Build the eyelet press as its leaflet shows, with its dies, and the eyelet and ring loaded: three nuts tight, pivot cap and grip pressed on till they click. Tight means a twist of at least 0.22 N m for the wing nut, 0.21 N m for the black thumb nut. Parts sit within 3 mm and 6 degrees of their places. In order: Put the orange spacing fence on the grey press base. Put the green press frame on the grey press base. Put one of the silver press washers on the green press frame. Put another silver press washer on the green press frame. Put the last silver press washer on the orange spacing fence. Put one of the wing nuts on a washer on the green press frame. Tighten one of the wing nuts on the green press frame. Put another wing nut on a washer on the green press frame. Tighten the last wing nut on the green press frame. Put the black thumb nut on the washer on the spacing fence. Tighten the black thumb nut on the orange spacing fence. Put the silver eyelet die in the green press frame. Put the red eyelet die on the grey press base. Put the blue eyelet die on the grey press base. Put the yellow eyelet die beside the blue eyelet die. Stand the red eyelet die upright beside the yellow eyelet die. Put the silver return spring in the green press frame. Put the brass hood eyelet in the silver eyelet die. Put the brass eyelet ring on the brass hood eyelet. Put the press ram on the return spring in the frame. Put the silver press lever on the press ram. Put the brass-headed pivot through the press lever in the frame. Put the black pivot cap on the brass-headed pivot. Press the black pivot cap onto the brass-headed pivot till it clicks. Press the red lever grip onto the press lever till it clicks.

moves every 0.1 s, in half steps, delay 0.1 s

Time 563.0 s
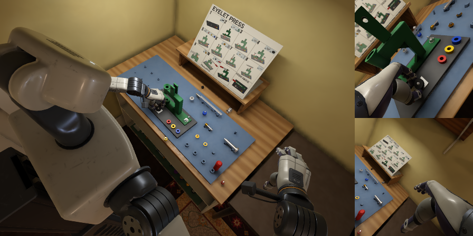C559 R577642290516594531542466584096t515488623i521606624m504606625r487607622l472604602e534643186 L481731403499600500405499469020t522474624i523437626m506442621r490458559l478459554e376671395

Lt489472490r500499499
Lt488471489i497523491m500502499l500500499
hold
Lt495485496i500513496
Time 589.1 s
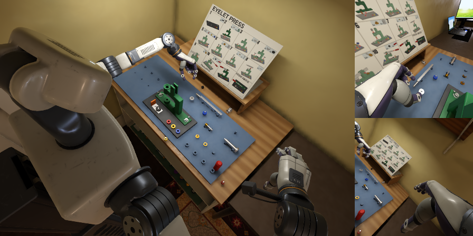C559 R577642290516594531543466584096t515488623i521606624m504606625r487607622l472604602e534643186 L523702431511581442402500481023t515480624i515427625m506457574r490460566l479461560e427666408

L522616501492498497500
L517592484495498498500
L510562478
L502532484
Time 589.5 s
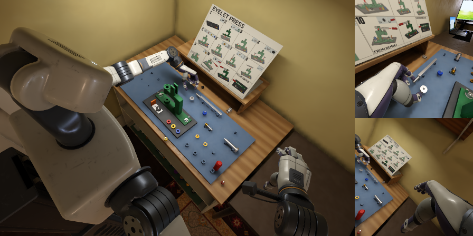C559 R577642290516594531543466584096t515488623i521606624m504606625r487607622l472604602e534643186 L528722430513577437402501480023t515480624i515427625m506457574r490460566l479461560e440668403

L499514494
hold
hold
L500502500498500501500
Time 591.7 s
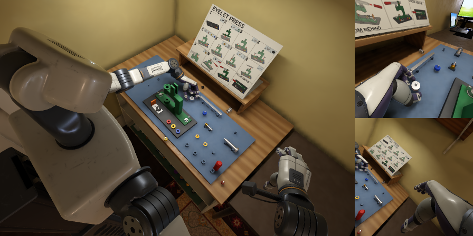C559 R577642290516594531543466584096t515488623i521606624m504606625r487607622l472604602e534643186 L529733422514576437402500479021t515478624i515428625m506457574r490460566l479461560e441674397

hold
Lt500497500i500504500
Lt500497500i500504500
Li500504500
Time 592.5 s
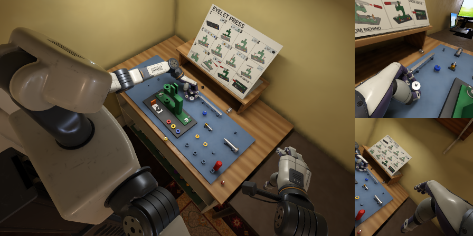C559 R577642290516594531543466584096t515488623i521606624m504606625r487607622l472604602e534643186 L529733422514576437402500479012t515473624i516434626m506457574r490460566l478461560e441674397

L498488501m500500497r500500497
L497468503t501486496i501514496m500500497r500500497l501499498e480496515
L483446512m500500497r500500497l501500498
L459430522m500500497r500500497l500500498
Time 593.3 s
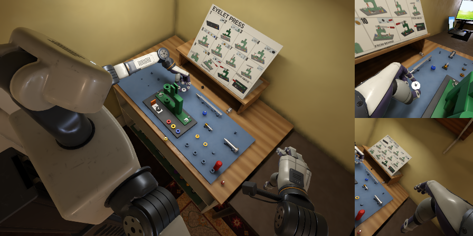C559 R577642290515594531543466584096t515488623i521606624m504606625r487607622l472604602e534643186 L513718426514577437402500478011t515471624i515435625m506457566r490460559l479460554e423675403

L388500476
L416508455m500499498r499499499l500499498e397502483
L452512444
L483514449
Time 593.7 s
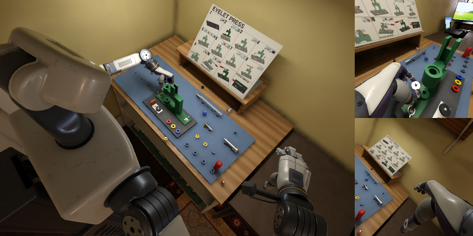C559 R577642290516594531542465584096t515488623i521606624m504606625r487607622l472604602e534643186 L495718422515577438402501478011t515471624i515435625m506456564r490459557l479459552e398676400

L500512465m500499499r500499499
L504506483
hold
hold
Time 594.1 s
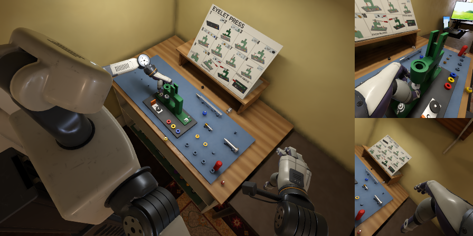C559 R577642290516594531543466584096t515488623i521606624m504606625r487607622l472604602e534643186 L493720414514577437402501479011t515471624i515435625m506455562r490458556l478458551e393677398

hold
L501506502
L501510502
L500510500
L500508500
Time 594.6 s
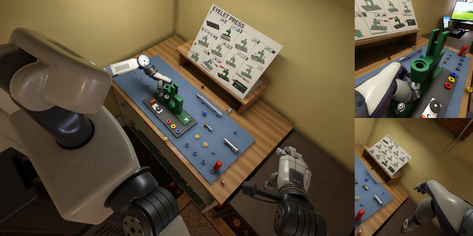C559 R577642290516594531543466584096t515488623i521606624m504606625r487607622l472604602e534643186 L493721414514576437402501479011t515471624i515435625m506455562r490458556l478458551e394678398

L500510500500498500500
L500512500
L500512500
L500510500
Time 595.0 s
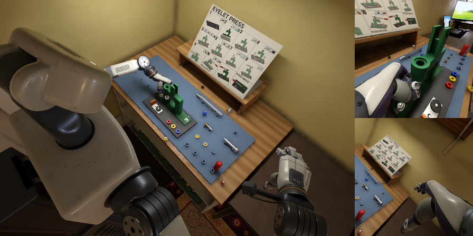C559 R577642290516594531542466584096t515488623i521606624m504606625r487607622l472604602e534643186 L493723414515576437402501478011t515471624i515435625m506455562r490458556l478458551e394678397

hold
hold
L500500500
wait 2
Rm500499500
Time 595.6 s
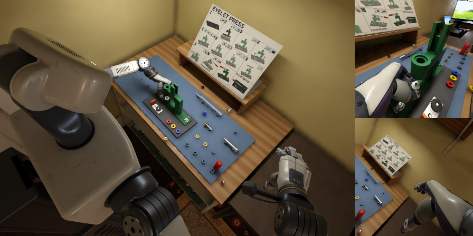C559 R577642290516594531543466584096t515488623i521606624m504606625r487607622l472604602e534643186 L493724414515576437403501478011t515471624i515435625m506455562r490458556l478458551e394679397

Ri498500500m500485500r500492501l500498501
Ri496500500m500453485r500462496l502480507
Ri495500500m501445465r502437471l505448498
Rm502458453r502446450l507438471
Ri498500500m502482464r502473451l505458452
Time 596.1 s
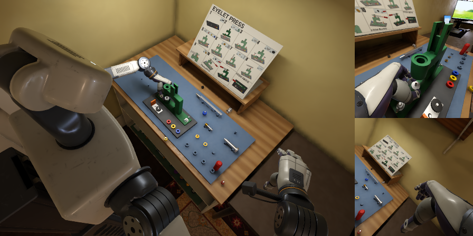C559 R577642290516594531543466584081t515488623i517606624m504562611r487567616l474581609e534643186 L493724414515576437403501478011t515471624i515435625m506455562r490458556l478458551e394679397

Rr501495472
Rl500500484
Rl501500498
R500512500501500502500t500511501i500489501m500500499r500500499l501501497 Lt500493498i501507498
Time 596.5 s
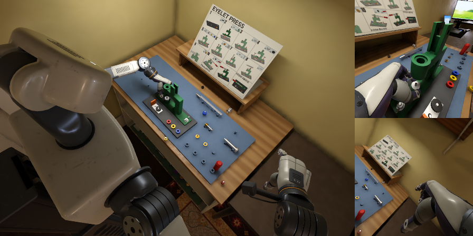C559 R577642290516594531543466584072t515488623i516605624m506544575r490540568l478538563e534643186 L493724414515576437403501478011t515471624i515435625m506455562r490458556l478458551e394679397

R501534502500500504500 Lt500499500i500501500
R502566504500500511500t500514501i500486501 L500494504t500502500i500498500
R502592506499500518500t500512500i500487500 L497484512t500504500i500496500
R502614506500500526500t500513500i500487500e482506493 L495470524502500499500t500507500i500493500m500500502r500501502l500501501
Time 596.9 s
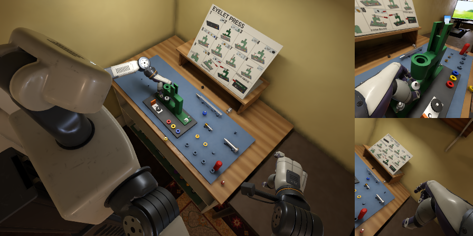C559 R577648290512594531544467584054t515499624i516593625m506544574r490540566l479539560e532644185 L493724414515576437402501478014t515473624i515433626m506455562r490458556l478458551e394679397

R503624507500500530500t500513500i500488500e491496495 L489456531504498500500t500507500m500501506r500503503l501503503
R503630507501500534500t500512500i500488500e504488498 L475438532513494499500r500502506l501502505
R503634507500498537500t500510500i500488500e517488504 L454418530526490495500t500502500m500500506
R501630508501498539500t500509500i500495500e531484513 L437408520538486492500m500500506r500500503l500500502
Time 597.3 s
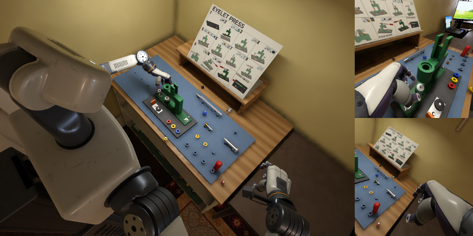C559 R577668291496595530548475584033t515513624i516579625m506544574r490540566l479539559e531644184 L491718419515578439403501477023t515479624i515427626m506456566r490460558l479460553e391674399

R499628509503500538500t500508500i500496500e544478522 L424404511544482492500r500500502l500500503
R498614510503500533500t500501499i500496499e550474526 L430416499543482493500m500500502r500500502
R498594505502500525500t501512497i501483496m500500498r500501498l500500498e546478526 L442432496536486493500m500500502r500500502l500500503
R500572504502500519500t500505499i500496499m500499500r500500499l500499500 L456448495528490495500r500500502e427394496
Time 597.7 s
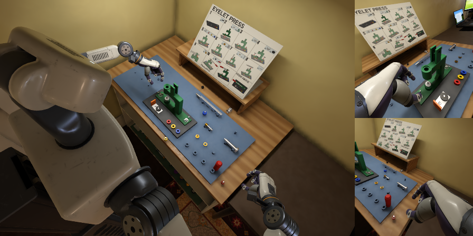C559 R575697293469590532553489584018t515524624i516570625m506544574r490540566l479539559e538640188 L477698424525591467406514467024t515480624i515426626m506456573r490460563l479461558e368658399

R498564505500502515500t502518496i502486496m500500498r500501498l500500499 L464458496524490496500r500500502e444412491
R497562508500500515500t500499501i500503502m500500501r500500501l500500501 L464456491524492496500e451458471
R491570508501500517500t499493502i498507502 L454450489526490495500e450532434
R488578512503500516500i498511503 L442442492531488496500e455578408
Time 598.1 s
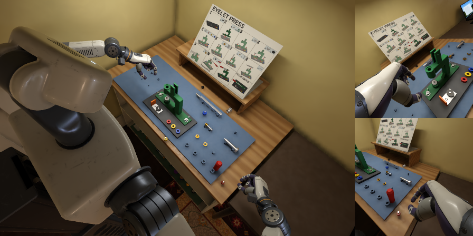C559 R575710294458585532554495584000t516536622i517557622m506543573r490540565l479539559e542644193 L470689423530595487409523465024t515480624i515426626m506456574r490460566l478461559e355642396

R484580513502500514500t499494501 L437438494532486497500e461580404
R480568515500500511500 L438438496528488499500
R482550514501500508500 L448450496520492500500
R489526509 L471474497
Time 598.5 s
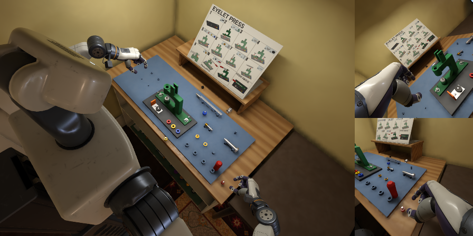C559 R572723297450580533554499584015t515526624i515567625m506544574r490540566l479539559e539659198 L460678422532595506413532463024t515480624i515426626m506456574r490460566l478461559e347655378

L491492499
hold
R500500500
hold
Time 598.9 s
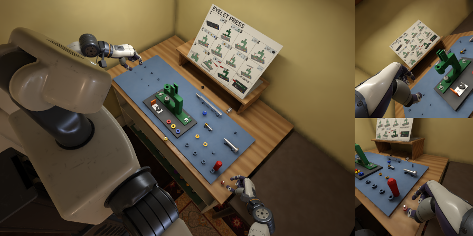C559 R570728298448579534554500584015t515526624i515568625m506544574r490540566l479539559e538662199 L454673422531594513414534463024t515480624i515426626m506456574r490460566l478461559e346657374

R491510499
R482522499497500499500
R476532504
R476532510
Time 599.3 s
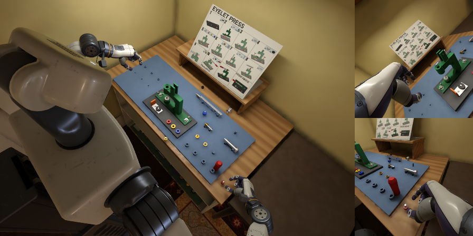C559 R569730298448579533554500584015t515526624i515568625m506544574r490540566l479539559e538663199 L454673422531594513413534463024t515480624i515426626m506456574r490460566l478461559e346657374

R481528512
R486522508
R493512505
R496506502
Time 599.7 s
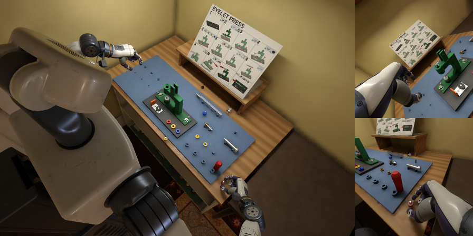C559 R565735300448579533554501584015t515526624i515568625m506544574r490540566l479539559e536666201 L454673422531594513413534463024t515480624i515426626m506456574r490460566l478461559e346657374

hold
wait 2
Rt500505500i500495500
hold
Ri500495500
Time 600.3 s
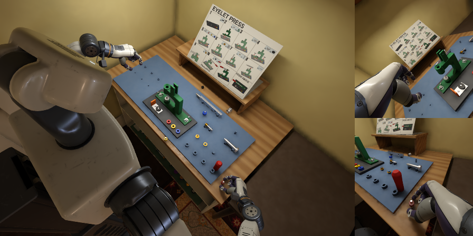C559 R564736300449579533554501584014t515526624i515567626m506544574r490540566l479539559e536667201 L454673422531594513413534463024t515480624i515426626m506456574r490460566l478461559e346657374

Rt500504500i500494500
Rt500503500
Rt500504500i501494500
Rt500501500i500497499
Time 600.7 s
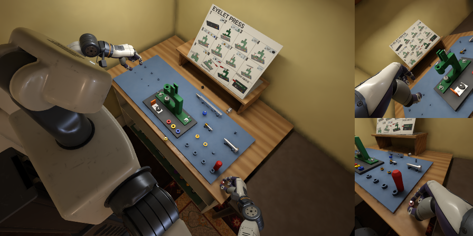C559 R564736300449579533554501584006t515531624i515561626m506544574r490540566l479539559e536667201 L454673422531594513413534463024t515480624i515426626m506456574r490460566l478461559e346657374

Rt500505499i501493498m500500499r500500499l500500499
Rt501510497i502490496m500500497r500500497l501500497
hold
R500492500t501512497i502490497m500500497r500500497
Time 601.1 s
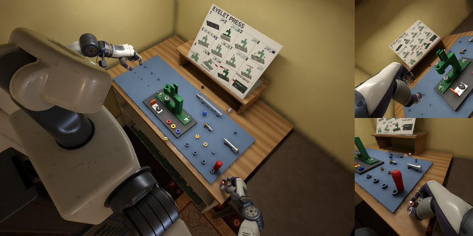C559 R564736300449579533554501584004t515532625i516558626m506544573r490540565l478539558e536667201 L454673422531594513413534463024t515480624i515426626m506456574r490460566l478461559e346657374

R502472499t501511497m500500497r500500497l501500498
R501444497m500500497l500500498
R495416493i501489496m500500497r500500497l500500498
R473406498m500500497r500500497l500500498
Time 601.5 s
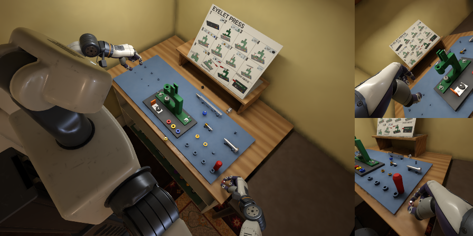C559 R564733300449579533554501584003t515533624i516559626m506544570r490540562l479539556e537663199 L454673422531594513413534463024t515480624i515426626m506456574r490460566l478461559e346657374

R435422515e523418473
R404448539t501510497m500500497r500501497l500501498e524440490
R392470563503500501500e517490508
R399482580e495554524
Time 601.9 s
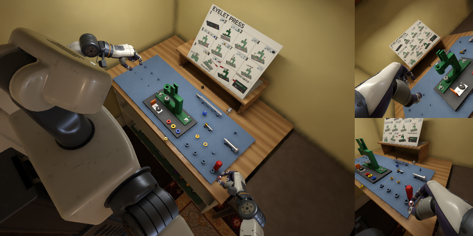C559 R556717301449580532554501584003t515533624i516559625m506544566r490540559l479540553e542648194 L454673422531594513413534463024t515480624i515426626m506456574r490460566l478461559e346657374

R404490591m500501498r500501499l500501499e471608539
R410492595e455632554
R413496596
R414498600r499502499l500501499
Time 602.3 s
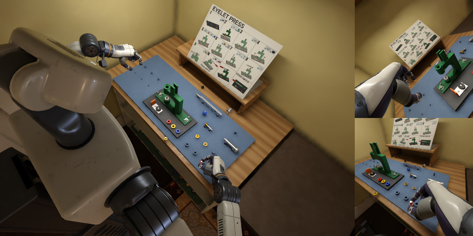C559 R536714317448579533554500584004t515533624i516558625m507545564r490541557l478541552e538665201 L454673422531594513413534463024t515480624i515426626m506456574r490460566l478461559e346657374

R417498601
R417498602
R420498603
R421500605
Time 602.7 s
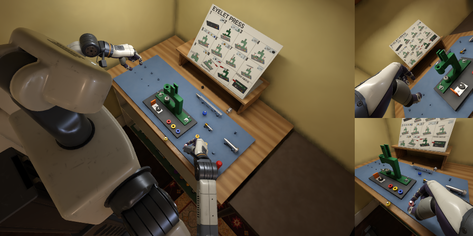C559 R517713338449579534554500584004t515533624i516558625m507545563r490543556l478542551e527688219 L454673422531594513413534463024t515480624i515426626m506456574r490460566l478461559e346657375

R424498608502502499500
R435498612
R454496617
R473508611e485510613
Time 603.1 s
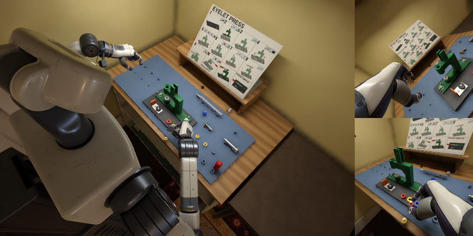C559 R502713360449579534555499583004t515533624i516558625m507545563r490543556l478542551e516700243 L454673422531594513413534463024t515480624i515426626m506456574r490460566l478461559e346657375

R488538583e509496572
R493560551e512496534
R496562521 L499500498
R496544506
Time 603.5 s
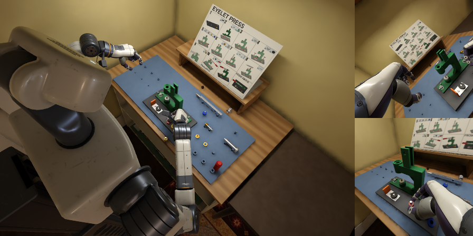C559 R498719378449579534555500583004t515533624i516558625m507545563r490543556l478542551e516701260 L454673422531594513413534463024t515480624i515426626m506456574r490460566l478461559e346657374

R500524500
hold
R502502499
hold
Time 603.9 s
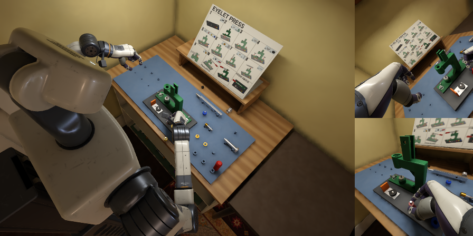C559 R497724379449579535555499583004t515533624i516558625m507545563r490543556l478542551e515702259 L454673422531594513413534463024t515480624i515426626m506456574r490460566l478461559e346657374

R500500500499500498500
R502504499498500496500
R503506501495502493500
R503508501495502493500
R501506502
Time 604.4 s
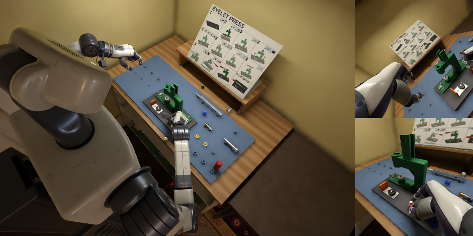C559 R498725378451580534556499583004t515533624i516558625m507545563r490543556l478542551e514702260 L454673422531594513413534463024t515480624i515426626m506456574r490460566l478461559e346657374

R500508500
R500510500
R500512500
R500514500
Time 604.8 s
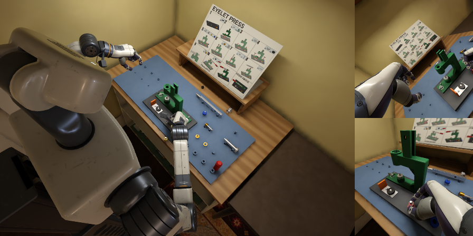C559 R498727379453582533556499583004t515533624i516558625m507545563r490543556l478542551e514702260 L454673422531594513413534463024t515480624i515426626m506456574r490460566l478461559e346657374

R500514500t501511497i501491498
hold
hold
Rt500507498i502492497
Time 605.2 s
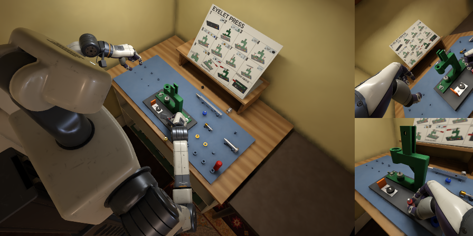C559 R498729379453582533556499583001t516535624i516556625m507545563r490543556l478542551e513702260 L454673422531594513413534463024t515480624i515426626m506456574r490460566l478461559e346657374

Rt500508498
R500500500t500507498i501493497l500500501
Rt499500499i499500499m500499503r500500503l500500502
Rt499491500i499511500m500499504r501496505l501497505
Rt499487500i499515500m500500507r500499506l501497507
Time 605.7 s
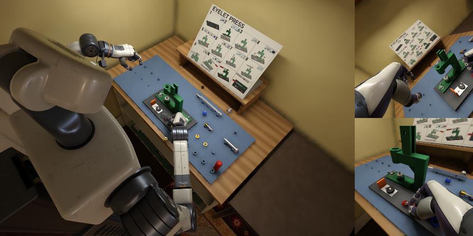C559 R498729379453582533556499583001t516535624i516556625m507545564r490543556l478542551e513702260 L454673422531594513413534463024t515480624i515426626m506456574r490460566l478461559e346657374

Ri499515501m500500505r500499504l501499504
Ri499508500r500500503l500500502
Rm500500502r500500502l500500502
Rm500500502r500500502
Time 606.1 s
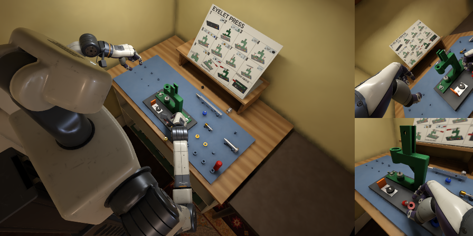C559 R498729379453582533556499583020t515523624i515571625m507544570r490541562l478540557e513702260 L454673422531594513413534463024t515480624i515426626m506456574r490460566l478461559e346657374

R503494497r500500502
R510484493m499500502l501500501
R521468489r500500501
R536452483499500498500m500500502r500499501
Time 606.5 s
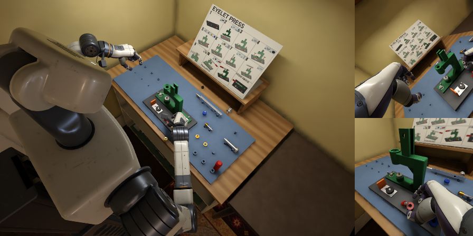C559 R499727378453582533556499583022t515522624i515573625m506544572r490541565l478539559e514702260 L454673422531594513413534463024t515480624i515426626m506456574r490460566l478461559e346657374

R557442485496498495500i500499500
R586440498492498492500
R611446516491500489500
R624460532489500485500
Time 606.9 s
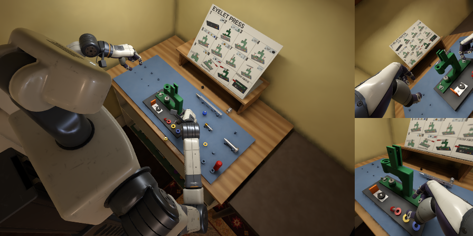C559 R512716376456584530556499583021t515522624i515572625m507544574r490540566l479539560e523699260 L454673422531594513413534463024t515480624i515426626m506456574r490460566l478461559e346657374

R626478542489498485500
R625488549488498483500
R620502551489500485500
R608524554489500485500
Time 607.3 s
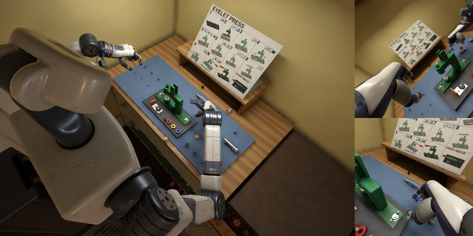C559 R537712385465591523555500584021t515522624i515572625m507544574r490540566l479539560e536690270 L454673422531594513413534463024t515480624i515426626m506456574r490460566l478461559e346657374

R584544549493500488500e521466554
R543554536494500492500
R510550519
R497532508
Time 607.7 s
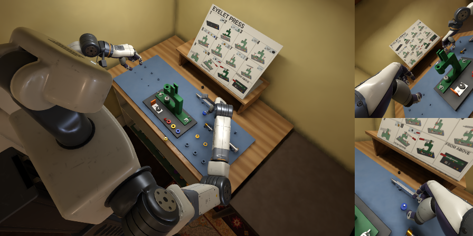C559 R552720393471594518554501584021t515522624i515572625m507544574r490540566l479539560e541683281 L454673422531594513413534463024t515480624i515426626m506456574r490460566l478461559e346657374

hold
hold
hold
R493516503
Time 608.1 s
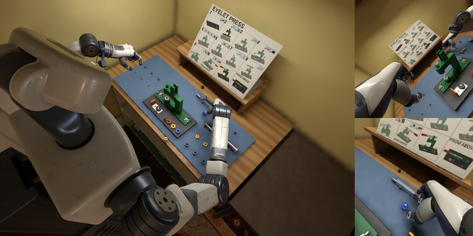C559 R551723394471594518555500584021t515522624i515572625m507544574r490540566l479539560e539684282 L454673422531594513413534463024t515480624i515426626m506456574r490460566l478461559e346657374

R488532507
R484542509499500498500
R486540508
R488534507
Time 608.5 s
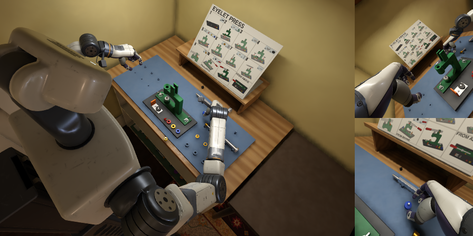C559 R549729395472594518555500584021t515522624i515572625m507544574r490540566l479539560e537685283 L454673422531594513413534463024t515480624i515426626m506456574r490460566l478461559e346657374

R493524505
R496514502
hold
hold
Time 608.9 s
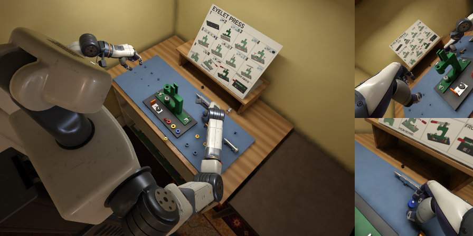C559 R548733396472594518555500584021t515522624i515572625m507544574r490540566l479539560e535686284 L454673422531594513413534463024t515480624i515426626m506456574r490460566l478461559e346657374

hold
Rt500504500i500496500
hold
Ri500496500
Rt500503500i500496500
Rt500503500i500496500
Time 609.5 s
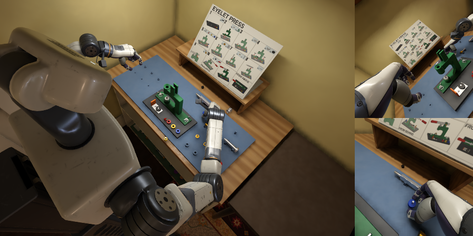C559 R548733396472594518555500584016t515525624i515569625m507544574r490540566l479539560e535686284 L454673422531594513413534463024t515480624i515426626m506456574r490460566l478461559e346657374

Ri500496500
Rt500503500i500496500
Rt500503500i500495500
Rt500501500i500501500
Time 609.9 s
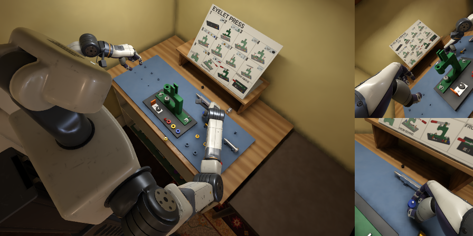C559 R548733396472594518555500584012t515528624i515565625m507544574r490540566l479539560e535686284 L454673422531594513413534463024t515480624i515426626m506456574r490460566l478461559e346657374

Rt501503499i501495498
Rt501508498i502491497m500500497r500500498l500500498
Rt501512497i502487496r500500497
R500488500m500500497l501500497
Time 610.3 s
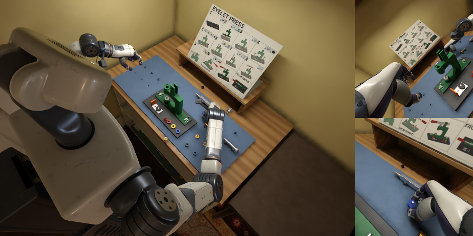C559 R548733396472594518555500584011t515528624i515564625m507544574r490540566l479539559e535686284 L454673422531594513413534463024t515480624i515426626m506456574r490460566l478461559e346657374

R500466500m500500497r500500497
R493442490m500500497r500500497l501501498
R479424472m500500497l500500498
R457426451502500499500m500500497r500500497l500500498
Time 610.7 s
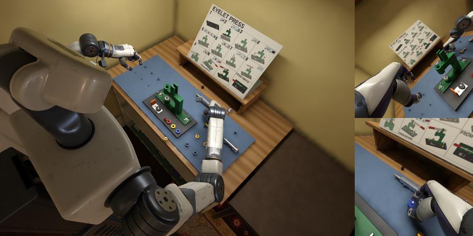C559 R548729396472594518555500584009t515529624i516563625m507544570r490540562l479539556e536686283 L454673422531594513413534463024t515480624i515426626m506456574r490460566l478461559e346657374

R431438436
R411458425m500500497r500501497l500501498e487528434
R402474422500500500500e479528435
R398490424t501512497m500500497l500501498e471530436
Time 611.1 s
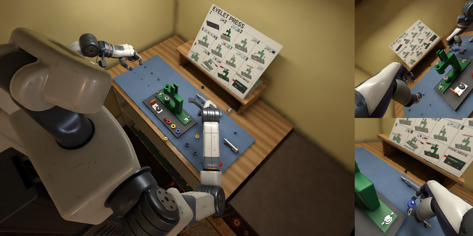C559 R536715384473594520555498584009t515529624i516563625m507544566r490540559l479540554e536690272 L454673422531594513413534463024t515480624i515426626m506456574r490460566l478461559e346657374

R396502425e461532438
R407522435m500501498r500501499l500501498e458528442
R424540450500500500500e458524448
R447554468
